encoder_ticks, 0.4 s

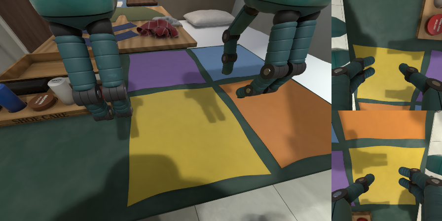R joints 89 66 -85 129 88 -76 -99, 337 -173 925, 1 0 -100, -100 -1 -1, 44, tips 0 -31 145, 12 30 146, -12 30 147. L joints 103 39 -92 116 -86 71 97, 334 21 926, 0 1 -100, 100 1 0, 44, tips 0 31 145, 12 -30 147, -12 -30 147. Torso joints 487. Base. Head -12 48. Camera 185 -18 1042, 65 -14 -74, -21 -98 0
3057,2804,1084,3519,3044,1186,924,44,0,-31,145,12,30,146,-12,30,147,3217,2491,1000,3366,1065,2858,3150,44,0,31,145,12,-30,147,-12,-30,147,487,0,0,2048,1911,2595

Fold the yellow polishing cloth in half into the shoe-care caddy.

3058,2801,1084,3518,3044,1184,927,45,0,-31,145,12,30,146,-12,30,146,3216,2494,1000,3369,1064,2857,3149,45,0,32,146,12,-30,147,-12,-30,147,487,1,-15,2048,1911,2594
